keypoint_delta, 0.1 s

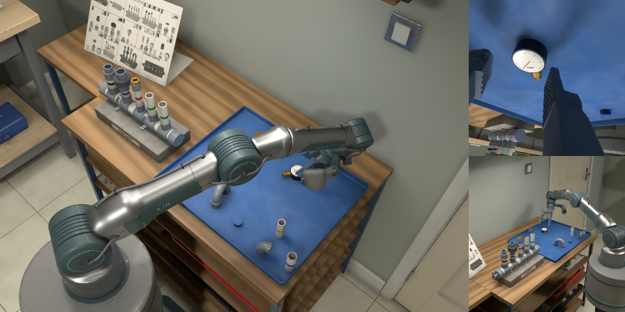R 225 1150 867, -48 87 13, -27 0 -96, 64. Base. Camera 1209, 1 78 63, 100 -1 0

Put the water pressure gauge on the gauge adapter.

R499502500 B500500500
